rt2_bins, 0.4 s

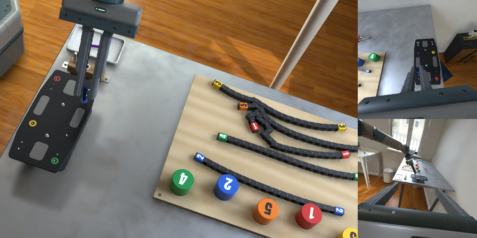R 596 -64 243, 65 70 -30, 75 -65 12, 128. L 903 299 83, 50 -27 -82, -48 -88 0, 15. Camera 1411 152 839, -45 32 -83, 31 93 19

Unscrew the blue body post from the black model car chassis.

0 128 128 128 128 128 128 0 129 128 128 129 129 104 255
